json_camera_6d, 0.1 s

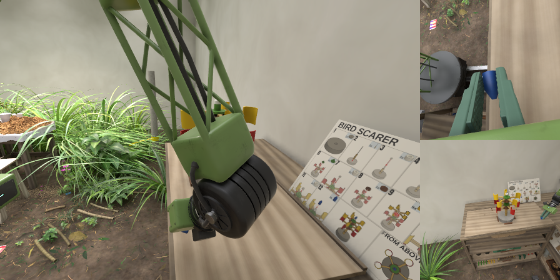R -62 190 481, -40 49 78, 90 3 44, 18. Base. Camera 413, 3 -95 -32
{"arm": {"position": [-0.062, 0.190, 0.481], "rotation": [-0.192, -0.873, 0.449, 0.896, 0.031, 0.443], "gripper": 0.018}, "base": [0.000, 0.000, 0.000]}

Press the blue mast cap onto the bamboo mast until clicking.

{"arm": {"position": [-0.053, 0.142, 0.501], "rotation": [0.020, -0.821, 0.571, 0.902, 0.261, 0.344], "gripper": 0.000}, "base": [0.000, 0.000, 0.000]}
